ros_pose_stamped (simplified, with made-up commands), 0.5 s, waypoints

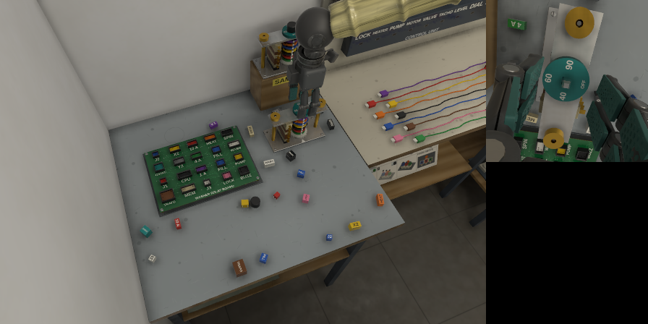R 747 -322 957, 0 0 -100, -86 50 0, 57. Base. Camera 396 245 1679, 39 -38 -84, -71 -70 -2
pose: {position: {x: 0.7470, y: -0.3217, z: 0.9574}, orientation: {x: 0.499, y: -0.867, z: -0.001, w: 0.002}}
gripper: {position: 0.0568}
base: {forward: 0.0000, left: 0.0000, turn_left: 0.000}

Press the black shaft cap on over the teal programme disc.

pose: {position: {x: 0.7132, y: -0.2141, z: 0.9531}, orientation: {x: 0.499, y: -0.867, z: -0.001, w: 0.002}}
